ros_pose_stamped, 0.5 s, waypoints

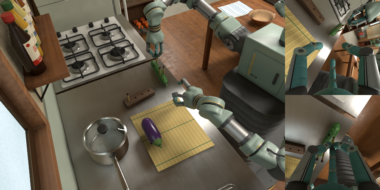R 357 -461 1019, 0 0 -100, -97 23 0, 4, tips 0 -10 148, 9 5 146, -8 5 146. L 426 -166 1023, -18 -87 -47, -10 -46 88, 58, tips 0 37 147, 32 -19 147, -32 -18 147. Base. Camera 898 358 1770, -32 -60 -73, -83 55 -9
right_pose: {position: {x: 0.3568, y: -0.4614, z: 1.0187}, orientation: {x: 0.622, y: -0.783, z: 0.001, w: 0.001}}
right_gripper: {position: 0.0036}
right_thumb: {thumb_x: 0.0000, thumb_y: -0.0104, thumb_z: 0.1484}
right_index: {index_x: 0.0086, index_y: 0.0049, index_z: 0.1458}
right_middle: {middle_x: -0.0079, middle_y: 0.0045, middle_z: 0.1461}
left_pose: {position: {x: 0.4260, y: -0.1664, z: 1.0234}, orientation: {x: 0.852, y: -0.089, z: -0.052, w: 0.513}}
left_gripper: {position: 0.0580}
left_thumb: {thumb_x: 0.0000, thumb_y: 0.0369, thumb_z: 0.1465}
left_index: {index_x: 0.0321, index_y: -0.0186, index_z: 0.1467}
left_middle: {middle_x: -0.0321, middle_y: -0.0183, middle_z: 0.1467}
base: {forward: 0.0000, left: 0.0000, turn_left: 0.000}

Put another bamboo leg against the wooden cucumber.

right_pose: {position: {x: 0.3561, y: -0.4612, z: 0.9978}, orientation: {x: 0.622, y: -0.783, z: 0.002, w: 0.000}}
right_gripper: {position: 0.0002}
right_thumb: {thumb_x: 0.0000, thumb_y: -0.0079, thumb_z: 0.1466}
right_index: {index_x: 0.0063, index_y: 0.0031, index_z: 0.1441}
right_middle: {middle_x: -0.0051, middle_y: 0.0026, middle_z: 0.1448}
left_pose: {position: {x: 0.4260, y: -0.1663, z: 1.0234}, orientation: {x: 0.852, y: -0.089, z: -0.052, w: 0.513}}
left_gripper: {position: 0.0578}
left_thumb: {thumb_x: 0.0000, thumb_y: 0.0371, thumb_z: 0.1460}
left_index: {index_x: 0.0322, index_y: -0.0185, index_z: 0.1463}
left_middle: {middle_x: -0.0325, middle_y: -0.0181, middle_z: 0.1462}
base: {forward: -0.0001, left: 0.0000, turn_left: 0.000}
